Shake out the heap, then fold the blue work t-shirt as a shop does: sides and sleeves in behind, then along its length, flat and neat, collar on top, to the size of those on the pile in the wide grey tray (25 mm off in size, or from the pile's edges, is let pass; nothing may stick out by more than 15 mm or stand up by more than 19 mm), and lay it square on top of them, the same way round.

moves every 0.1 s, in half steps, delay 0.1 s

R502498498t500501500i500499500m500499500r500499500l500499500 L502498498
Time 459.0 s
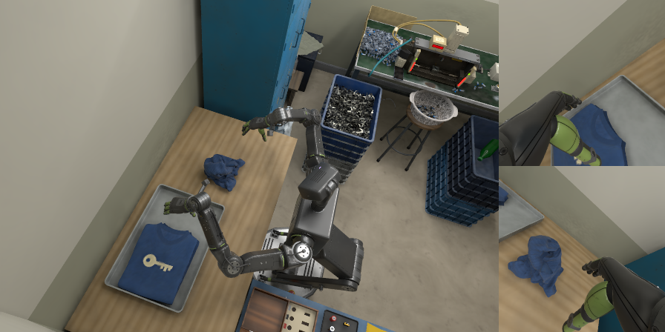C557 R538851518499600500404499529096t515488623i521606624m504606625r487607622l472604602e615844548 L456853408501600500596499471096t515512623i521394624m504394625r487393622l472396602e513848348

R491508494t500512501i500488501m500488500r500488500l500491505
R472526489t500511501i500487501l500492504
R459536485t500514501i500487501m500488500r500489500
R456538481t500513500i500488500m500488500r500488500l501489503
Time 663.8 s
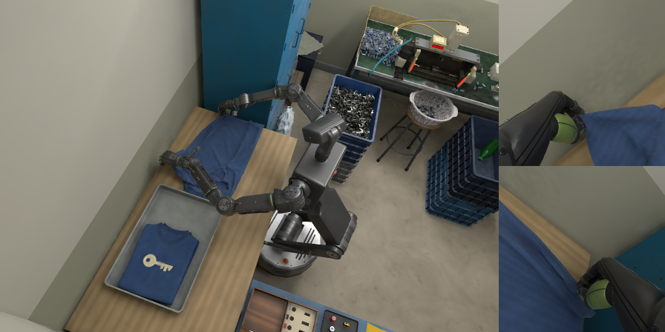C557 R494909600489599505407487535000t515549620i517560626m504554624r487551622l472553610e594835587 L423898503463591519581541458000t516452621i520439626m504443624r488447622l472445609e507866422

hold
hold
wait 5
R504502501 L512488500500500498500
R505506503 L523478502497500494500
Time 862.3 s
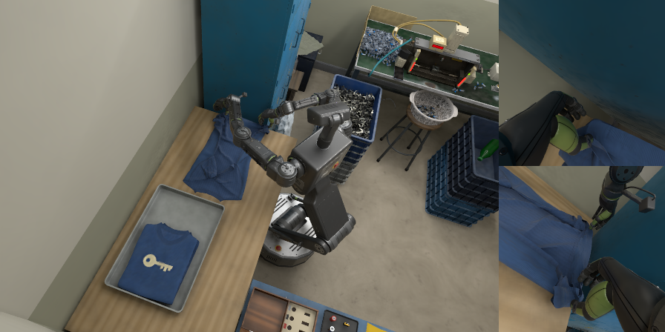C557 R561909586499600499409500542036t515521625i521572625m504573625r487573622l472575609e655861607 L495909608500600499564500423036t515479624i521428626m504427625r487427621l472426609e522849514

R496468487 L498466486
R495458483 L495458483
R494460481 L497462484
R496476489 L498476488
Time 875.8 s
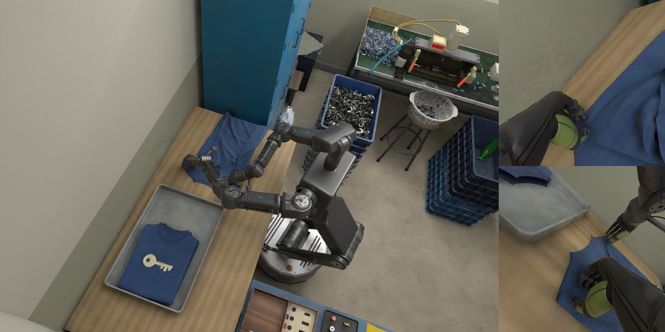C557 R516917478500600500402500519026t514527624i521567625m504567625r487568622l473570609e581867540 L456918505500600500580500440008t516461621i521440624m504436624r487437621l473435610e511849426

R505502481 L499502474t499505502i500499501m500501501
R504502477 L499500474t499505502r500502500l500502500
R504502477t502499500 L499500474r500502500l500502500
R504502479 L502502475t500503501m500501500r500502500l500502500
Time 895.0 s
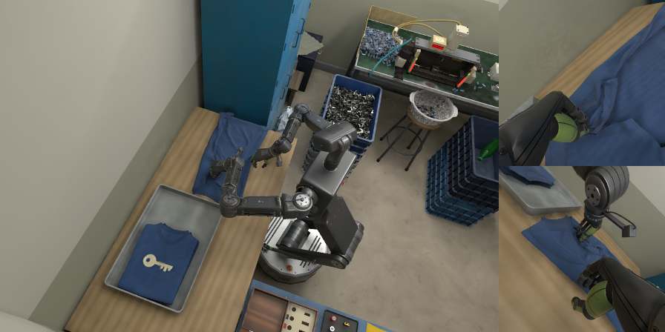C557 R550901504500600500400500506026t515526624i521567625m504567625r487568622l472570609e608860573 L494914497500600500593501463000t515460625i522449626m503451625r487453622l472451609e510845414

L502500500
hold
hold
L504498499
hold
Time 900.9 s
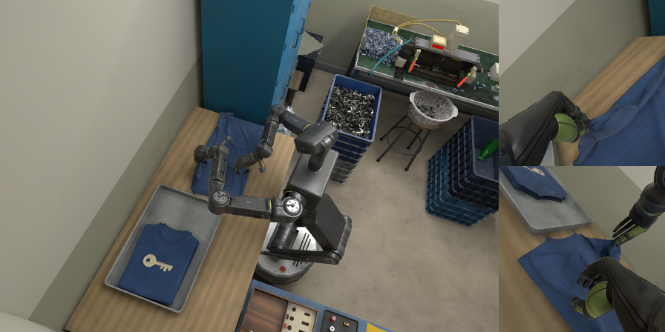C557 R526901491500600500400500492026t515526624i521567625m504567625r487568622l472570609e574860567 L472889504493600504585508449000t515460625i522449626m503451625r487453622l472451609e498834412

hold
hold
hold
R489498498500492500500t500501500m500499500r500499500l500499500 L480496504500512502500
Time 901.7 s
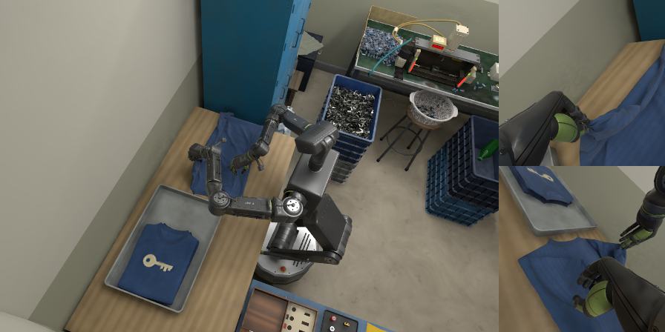C557 R521901491500600500402500479021t515530623i521565625m504566625r487567622l472569609e574859568 L462889506493599507575510434000t515460625i522449626m503450625r487453622l472451609e498836411

R473498497500482502500t500497501i500501501m500501500 L453494508505526503500
R473496497500482500500m500502501 L452494507505526503500
R471498495500480500500m500502501 L454496506503526504500
R458506491500476500500i500501500 L460502503503522504500
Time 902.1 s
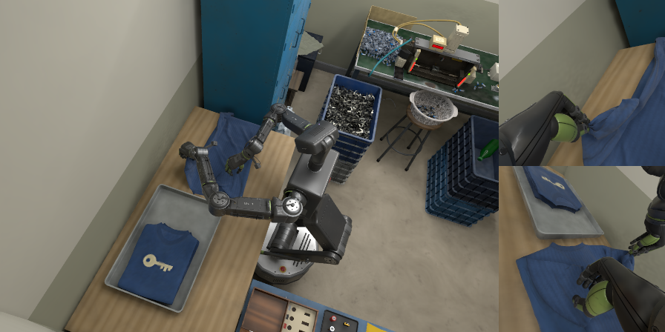C557 R514901490500600500406501465023t515528624i521566626m504566625r487567622l472569609e573858567 L451888507493599511560513421000t515460625i522449626m503450626r487453622l472451609e498839412

R447514487500474502500 L466508502503520504500
R440518484498474502500 L470514501503518504500
R440520484498472500500 L472514501505518503500
R440520484500472500500 L472512501502518502500
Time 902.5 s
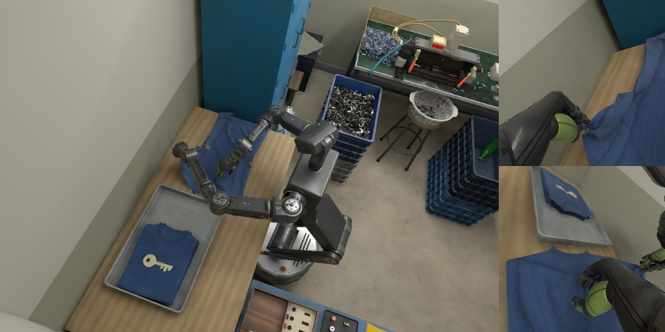C557 R502905487501600500415501447024t515527624i521566625m504566625r487567622l472569609e567858562 L444891508493599514549516414000t514460625i522449626m503450626r487453622l472451609e498844416

R445516486500474502500 L474510503502516502500
R468510492 L486506501
R491502497500496502500
hold
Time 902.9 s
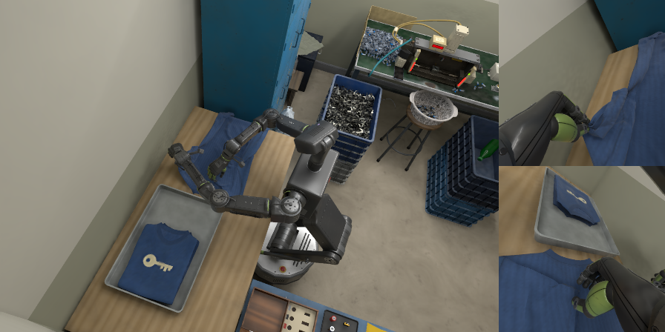C557 R493907485500600500422500437024t515527624i521566625m504566625r487567622l472569609e563859557 L440893508493599516542517411000t514460625i522449626m503450626r487453622l472451609e499847420

hold
hold
hold
hold
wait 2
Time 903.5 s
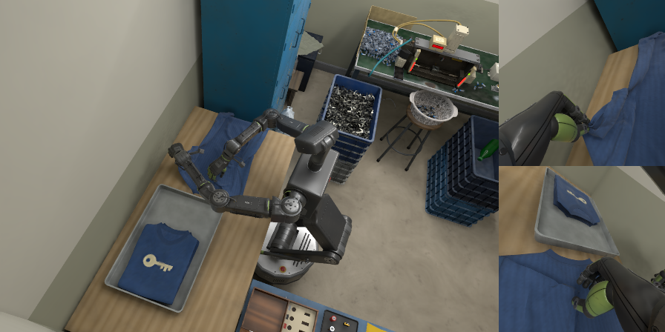C557 R494907485500600500422500437024t515527624i521566625m504566625r487567622l472569609e563859557 L440893508493598516543517411000t514460625i522449626m503450626r487453622l472451609e499847420

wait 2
L502498500500502500500
R500506498
R495520497
R493532495e494510489
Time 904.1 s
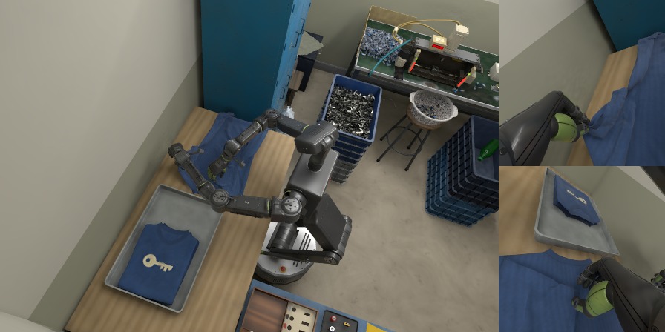C557 R493909484500600500422500437024t515527624i521566625m504566625r487567622l472569609e563860556 L440893508493598516542517411000t514460625i522449626m503450626r487453622l472451609e499847420

R493534493
R495528495
R499516496
R502506500
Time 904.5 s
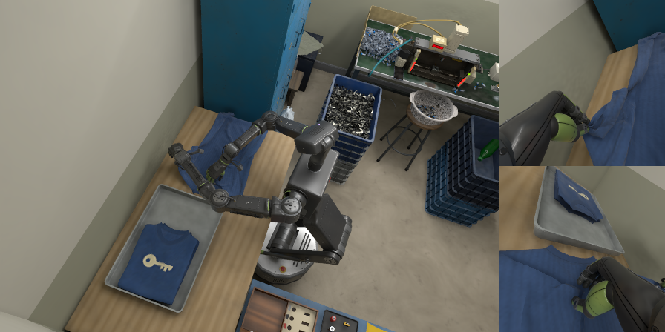C557 R492916483500600500422500437024t515527624i521566625m504566625r487567622l472569609e562862554 L440893508493598516542517411000t514460625i522449626m503450626r487453622l472451609e499847420

R502504500
R502504500
R502504500
hold
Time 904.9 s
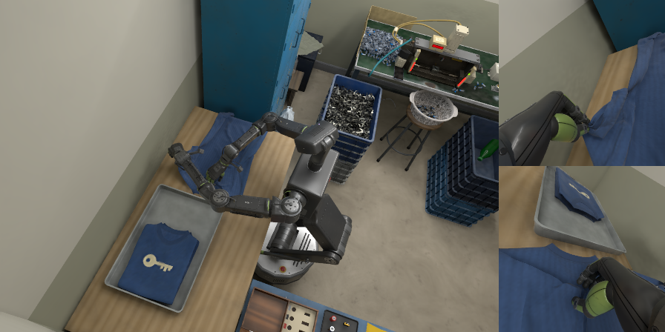C557 R491917483500600500422500437024t515527624i521566625m504566625r487567622l472569609e562863554 L440893508493598516542517411000t514460625i522449626m503450626r487453622l472451609e499847420

hold
hold
Rt500505500i500495500m500495500r500495500l500495500
R504498501
R505500503t500505500i500495500m500495500r500495500l500495500
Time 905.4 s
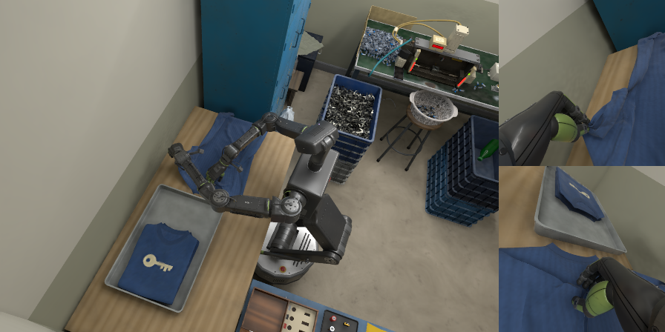C557 R492917483500600500422500437018t515530625i521563626m504563625r487563622l472565609e563863554 L440893508493598516542517411000t514460625i522449626m503450626r487453622l472451609e499847420

R505500503t500505500i500494500m500495500r500495500l500495500
R504498501t500505500i500495500m500495500r500495500l500495500
R504498501t500505500i500494500m500495500r500495500l500495500
R504498501t500506500i500494500m500495500r500495500l501495500
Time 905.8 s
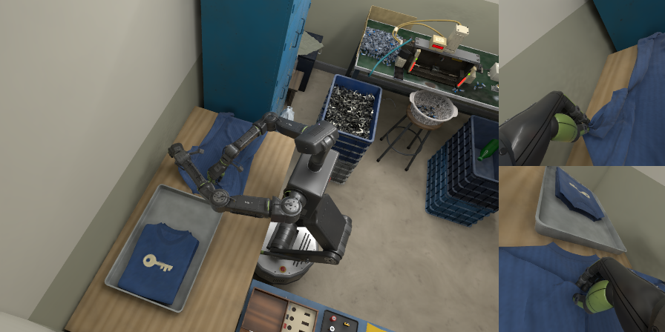C557 R492917484500600500422500437007t515535625i521557626m504557625r487558622l472559609e563863555 L440893508493598516542517411000t514460625i522449626m503450626r487453622l472451609e499847420

Rt500506500i500494500m500495500r500495500l501495500
R504498501t500506499i500494499m500494499r500495500l500495500
R506498501t500508499i500493498m500494499r500494500l500495500
Rm500494499r500494500l500495500
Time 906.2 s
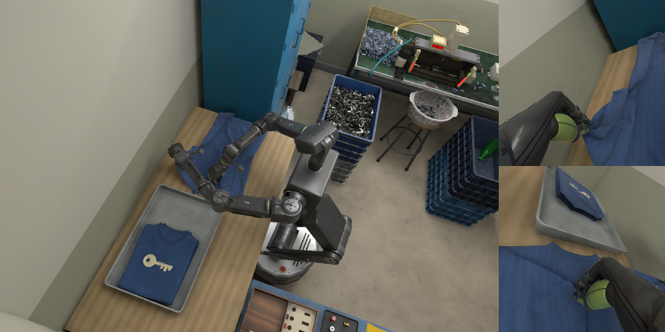C557 R493917484500600500422500437000t515537625i521552626m504552626r487551622l472553609e563863555 L440893508493598516542517411000t514460625i522449626m503450626r487453622l472451609e499847420

R504500501t500505499i500497499m500498500l500496500
Rt501518494i499490497m501495498
R505500503t503530487i498484493m501492495
Rt505538480i497479490m501489493
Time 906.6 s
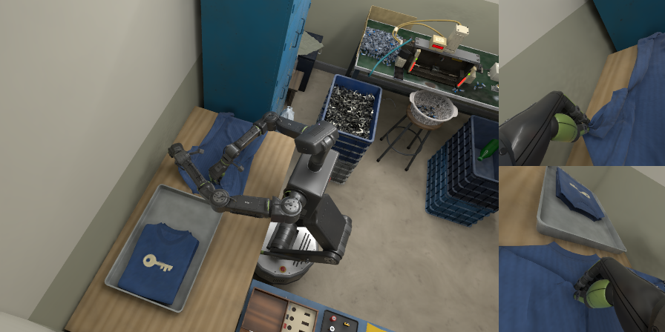C557 R493917484500600500422500437000t515539626i522552626m504552626r487547622l472549609e564863556 L440893508493598516542517411000t514460625i522449626m503450626r487453622l472451609e499847420

Rm501489494
R502498500t505536481
hold
R502490500
R500482502
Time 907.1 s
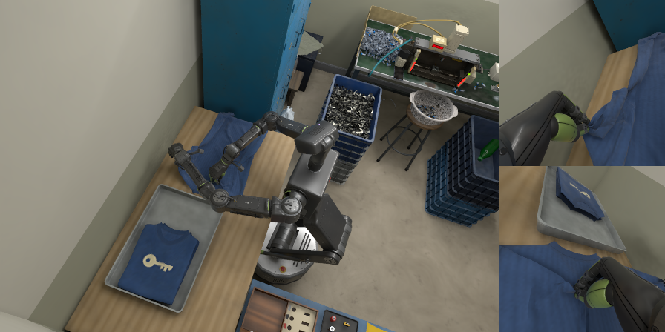C557 R493917485500600500422500437000t514541625i522551626m504552626r487547622l472549609e564863556 L440893508493598516542517411000t514460625i522449626m503450626r487453622l472451609e499847420

R498478502
R498478502
R500480502
R500482502
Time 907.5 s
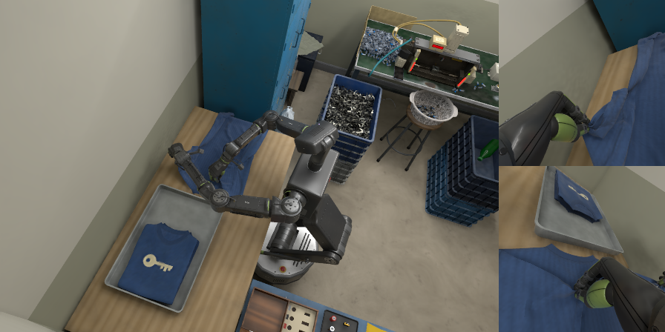C557 R493913485500600500422500437000t514541625i522551626m504552626r487547622l472549609e563861556 L440893508493598516542517411000t514460625i522449626m503450626r487453622l472451609e499847420

R502488502
hold
R502496500
hold
hold
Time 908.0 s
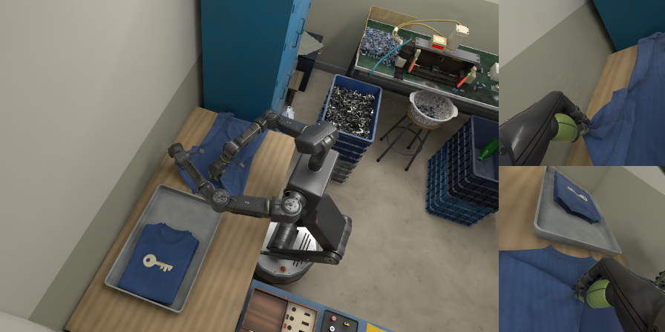C557 R493911485500600500422500437000t514541625i522551626m504552626r487547622l472549609e563860557 L440893508493598516542517411000t514460625i522449626m503450626r487453622l472451609e499847420

hold
R495500507500502500500
R486500515500506500500
R485500517500508500500
R485500517500508500500
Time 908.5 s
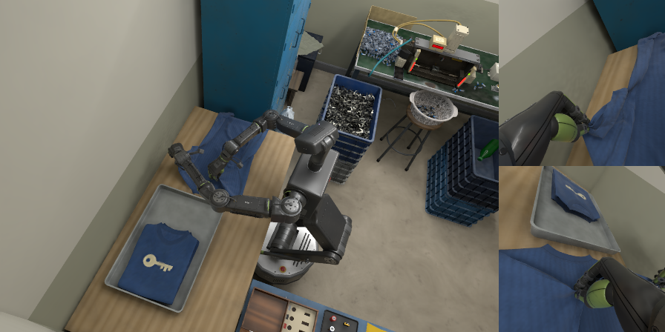C557 R490912487500600500421500439000t514541625i522551626m504552626r487547622l472549609e563860556 L440893508493598516542517411000t514460625i522449626m503450626r487453622l472451609e499847420

R484502515500508500500
R484500515500510500500
R484500515500510502500
R483500517500508502500
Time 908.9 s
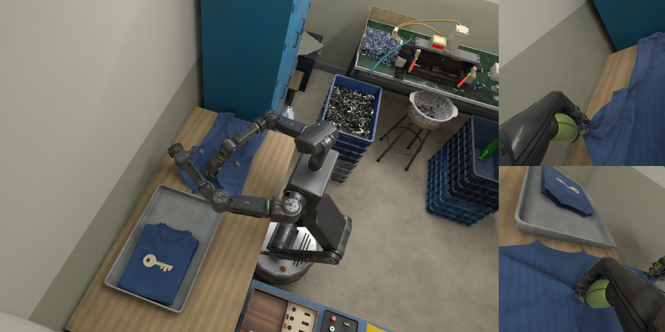C557 R487912491500600500417500445000t514541625i522551626m504552626r487547622l472549609e563860556 L440893508493598516542517411000t514460625i522449626m503450626r487453622l472451609e499847420

R485502517500508500500
R484500515500508500500
R484500515500508500500
R486500515500508500500
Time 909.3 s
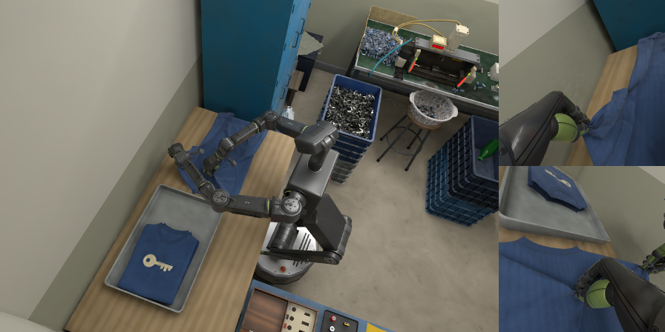C557 R482913494500600500414500450000t514541625i522551626m504552626r487547622l472549609e562861555 L440893508493598516542517411000t514460625i522449626m503450626r487453622l472451609e499847420

R494500509
hold
L504496499
R502498500
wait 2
